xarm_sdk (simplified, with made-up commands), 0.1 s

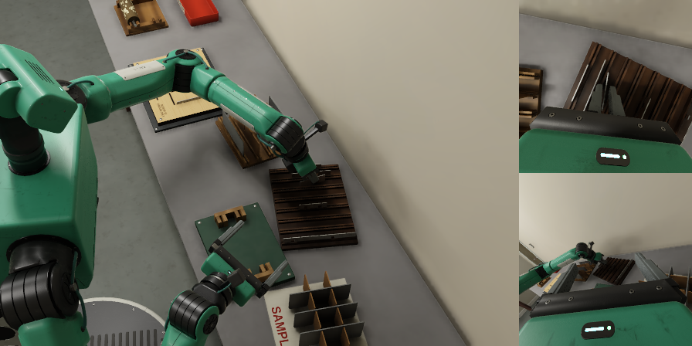R 491 -154 291, 68 72 -10, 66 -67 -33, 110. L 687 236 44, 41 10 -90, 24 -97 0, 13. Base. Camera 380 -934 1399, 9 66 -75, 99 -13 1
right.set_servo_cartesian([491.2, -154.2, 290.5, -106.8, -70.1, -27.6])
right.set_gripper_position(850)
left.set_servo_cartesian([687.2, 236.2, 44.1, -179.9, -25.2, 13.9])
left.set_gripper_position(100)
base.move(0.0, 0.0, 0.0)

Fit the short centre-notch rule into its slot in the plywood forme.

right.set_servo_cartesian([491.2, -154.3, 290.4, -106.7, -70.1, -27.7])
left.set_servo_cartesian([687.3, 235.6, 42.1, -179.9, -25.2, 13.9])
